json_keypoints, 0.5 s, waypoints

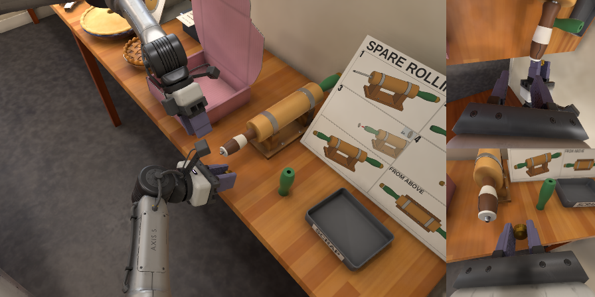R 506 -200 71, 91 6 -41, 16 -96 21, 23. L 487 -89 127, 15 -55 -82, 21 -79 57, 42. Base. Camera 360 -553 683, 22 56 -80, 92 -40 -2
{"right": {"points": [396.5, -208.0, 119.9, 502.3, -179.5, 66.3, 509.3, -221.4, 75.5]}, "left": {"points": [469.9, -22.9, 225.7, 494.0, -113.3, 144.5, 480.7, -64.3, 109.4]}, "base": [0.0, 0.0, 0.000]}

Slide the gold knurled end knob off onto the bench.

{"right": {"points": [449.0, -245.5, 141.3, 535.4, -239.6, 57.6, 536.3, -259.5, 59.5]}, "left": {"points": [486.6, -61.5, 216.5, 511.2, -152.1, 135.6, 498.0, -103.2, 100.4]}}
